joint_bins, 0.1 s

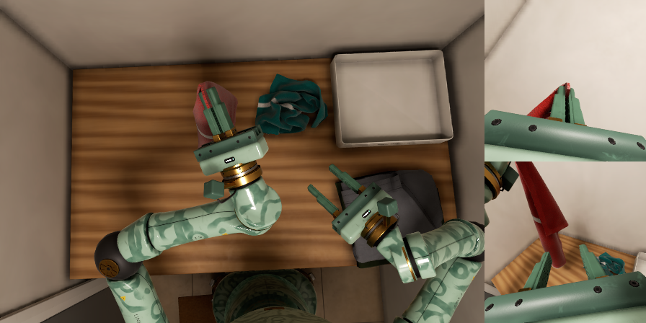R joints 99 41 -39 128 -140 96 13, 509 -92 1259, 72 59 -37, 64 -77 -1, 49. L joints 125 19 -79 94 43 -116 -46, 645 117 1420, 90 32 31, 19 -90 39, 3. Torso joints 260. Base. Camera 450 74 2025, 14 -1 -99, -6 -100 0

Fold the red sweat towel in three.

128 127 127 127 128 128 127 113 128 128 127 127 127 130 128 1 128 128 128 128
